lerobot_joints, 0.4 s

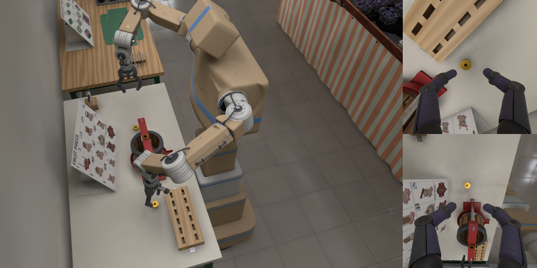R joints 111 41 -119 108 -71 10 -24, 377 -303 299, 0 0 -100, -100 1 0, 52, tips 0 -35 146, 0 34 146. L joints 77 25 -115 81 -58 -7 17, 384 246 102, -1 0 -100, 64 77 0, 51, tips 0 34 146, 0 -34 147. Torso joints 659. Base. Camera 419 1066 1537, -19 -61 -77, -96 28 1
{"right_j1.pos": 111.1, "right_j2.pos": 40.8, "right_j3.pos": -119.0, "right_j4.pos": 108.3, "right_j5.pos": -70.6, "right_j6.pos": 10.2, "right_j7.pos": -24.1, "right_grip.pos": 41, "right_thumb_x.pos": 0.0, "right_thumb_y.pos": -34.8, "right_thumb_z.pos": 145.8, "right_index_x.pos": 0.0, "right_index_y.pos": 34.1, "right_index_z.pos": 146.3, "left_j1.pos": 76.9, "left_j2.pos": 25.2, "left_j3.pos": -115.4, "left_j4.pos": 81.2, "left_j5.pos": -58.0, "left_j6.pos": -7.2, "left_j7.pos": 17.0, "left_grip.pos": 41, "left_thumb_x.pos": 0.0, "left_thumb_y.pos": 34.2, "left_thumb_z.pos": 145.7, "left_index_x.pos": 0.0, "left_index_y.pos": -33.7, "left_index_z.pos": 146.7, "t1.pos": 658.7, "forward.pos": 0.0, "left.pos": 0.0, "turn_left.pos": 0.0}

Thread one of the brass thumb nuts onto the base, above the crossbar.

{"right_j1.pos": 114.0, "right_j2.pos": 47.1, "right_j3.pos": -121.0, "right_j4.pos": 105.5, "right_j5.pos": -73.3, "right_j6.pos": 11.9, "right_j7.pos": -33.6, "right_grip.pos": 42, "right_thumb_x.pos": 0.0, "right_thumb_y.pos": -35.7, "right_thumb_z.pos": 145.8, "right_index_x.pos": 0.0, "right_index_y.pos": 35.3, "right_index_z.pos": 146.3, "left_j1.pos": 70.6, "left_j2.pos": 19.9, "left_j3.pos": -114.6, "left_j4.pos": 71.5, "left_j5.pos": -54.8, "left_j6.pos": -8.3, "left_j7.pos": 22.7, "left_grip.pos": 41, "left_thumb_x.pos": 0.0, "left_thumb_y.pos": 34.3, "left_thumb_z.pos": 145.7, "left_index_x.pos": 0.0, "left_index_y.pos": -33.8, "left_index_z.pos": 146.6, "t1.pos": 658.9, "forward.pos": 0.0, "left.pos": 0.0, "turn_left.pos": 0.0}
